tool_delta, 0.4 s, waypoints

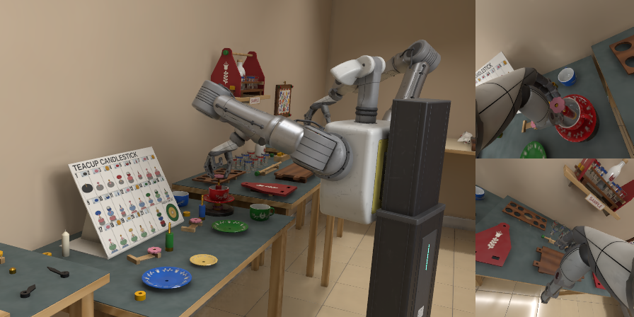R 365 239 2115, 0 100 0, -76 0 65, 104, tips 9 -10 133, 25 112 135, 7 113 135, -11 113 131. L -53 418 1853, 0 100 0, 100 0 -4, 33, tips 14 -25 134, 26 -74 135, 7 -75 135, -11 -46 60. Base. Camera 570, 1 19 98, 100 -5 0

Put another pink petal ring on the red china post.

R500500500500500500500 L500500507500500500485t501482496i498509498m500509497r500500500 B500500500
